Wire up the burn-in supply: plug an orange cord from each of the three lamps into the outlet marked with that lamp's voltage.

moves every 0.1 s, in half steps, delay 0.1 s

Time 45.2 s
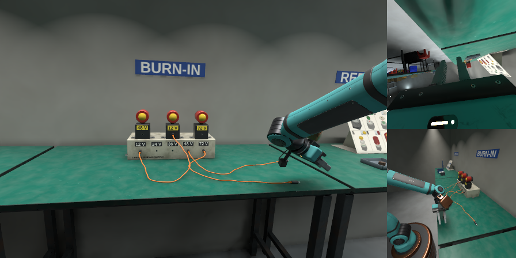C510 R616565431581557512486500599025

R368494492497514501500
R396514492
R433528496
R470526496
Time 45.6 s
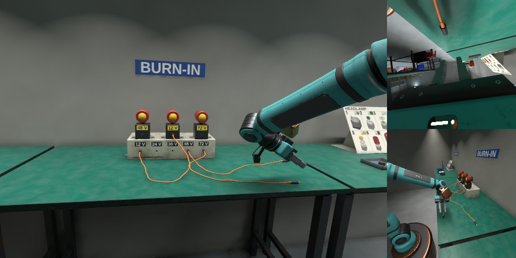C510 R597566430582557507491500600025

hold
hold
R501500498
hold
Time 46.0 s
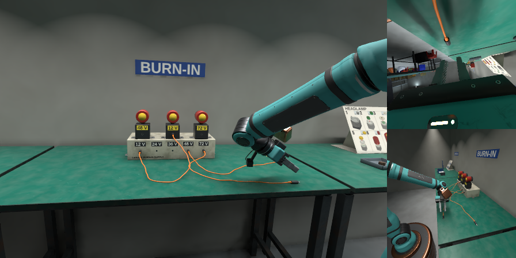C510 R595568430582557506492501600025

hold
hold
R504522498
R506544497
R506556497
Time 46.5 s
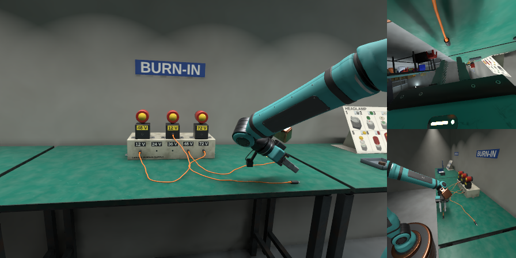C510 R595571430582558506492501600025

R504548498503500499500
R502538497
R501528498
hold
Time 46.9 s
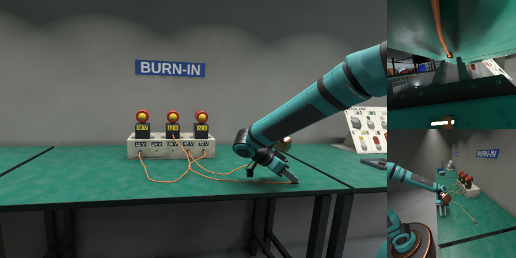C510 R596580430582557507492500600025

R501504498
hold
hold
hold
R501498498500500500475
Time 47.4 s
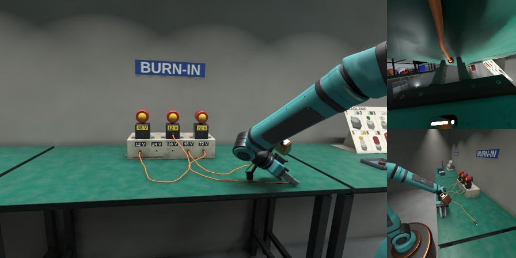C510 R596581430582557507492500600025

hold
hold
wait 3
R492478502500496500500
R480458511500490500500
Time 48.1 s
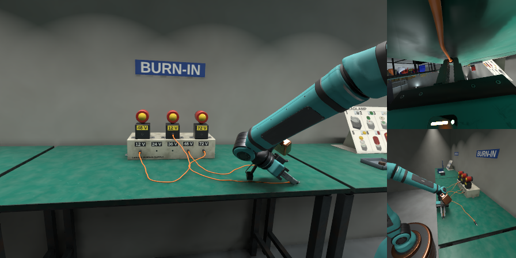C510 R596581430582557507492500600011

R453442526500472500500
R430440540500456500500
R408444550500444500500
R398448556502440501500
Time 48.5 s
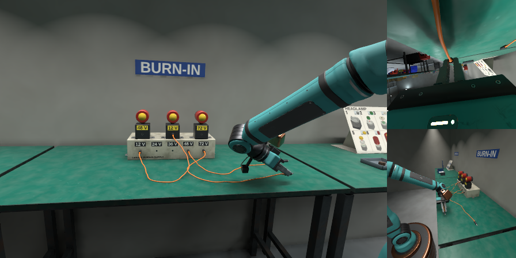C510 R586571435579557522473501596011

R390454561501438503500
R387458562501438503500
R386462563502438501500
R385466562502438501500
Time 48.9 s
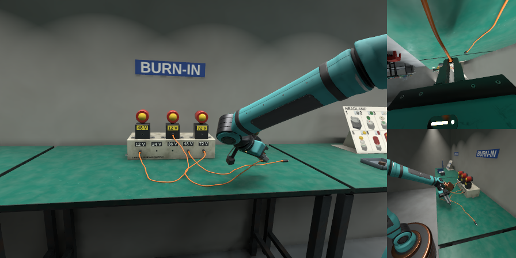C510 R564563448563557552436500577011

R384468564502438501500
R385468565502438501500
R385468565502438501500
R387470566501438503500
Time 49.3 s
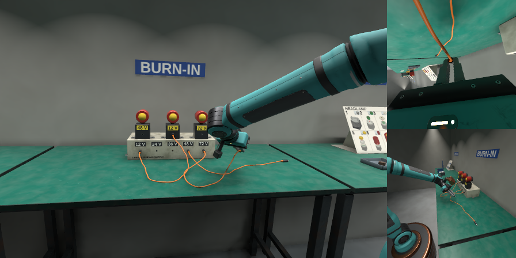C510 R545558458543557570414501552011

R387472566501436503500
R391474568501436503500
R397476569502436501500
R407480571502440501500
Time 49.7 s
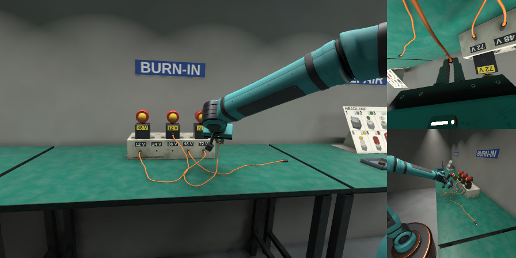C510 R525553470513557581401501515011

R429486565502452501500
R454490554501464503500
R476496533501480503500
hold
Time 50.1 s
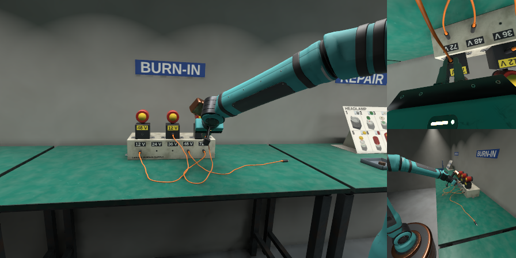C510 R513551482490557581401500487011

R499496502
hold
hold
R500500507498498499500
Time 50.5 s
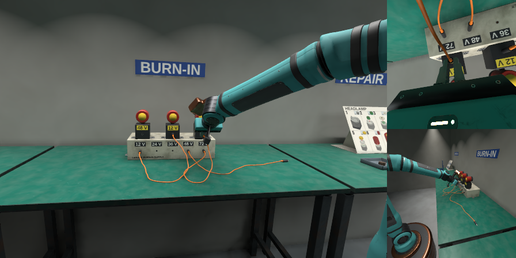C510 R512551483488557581401500485011

R499500513
R499500518
R501498514
R500496512
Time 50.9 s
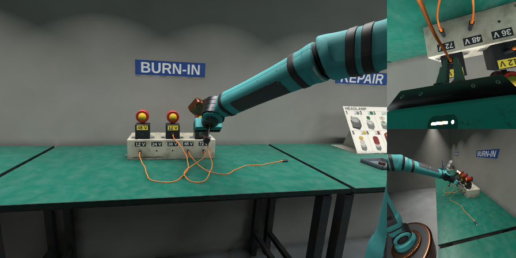C510 R512552486487558581401500484011

R500496512
R499496513
R498496515
R499496518
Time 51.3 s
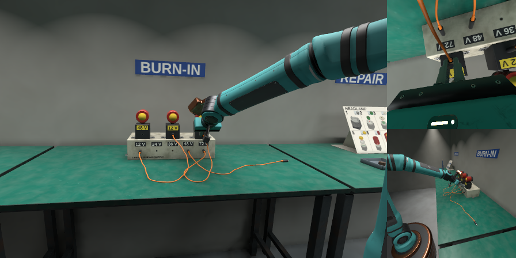C510 R511551488488558580401500484011

R498496520
R499498518502500501500
hold
hold
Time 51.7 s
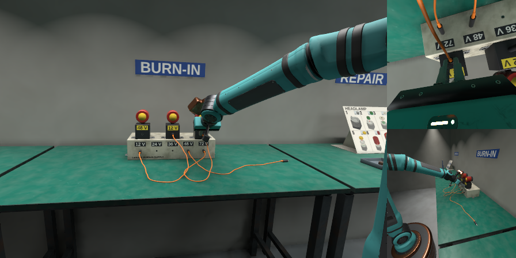C510 R511551489488559580401500485011

hold
R501498503
R502498497
R501498494
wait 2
